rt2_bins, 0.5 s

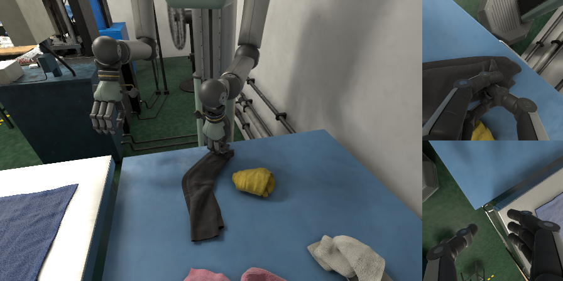R 526 -126 981, 37 6 -93, 92 14 37, 50, tips 0 -35 145, 23 32 146, 0 33 147, -23 33 146. L 404 201 885, -21 3 -98, -88 43 20, 0, tips 0 0 141, 23 6 141, 0 -15 149, -23 9 141. Base. Camera 959 381 1378, -73 -28 -62, -34 94 -2

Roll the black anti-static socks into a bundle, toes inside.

0 128 128 128 128 128 128 154 128 128 128 128 128 128 128 128 128 128 128 128 136 125 120 130 140 128 255 128 128 128 128 128 128 128 128 128 128 128 128 128 128 128
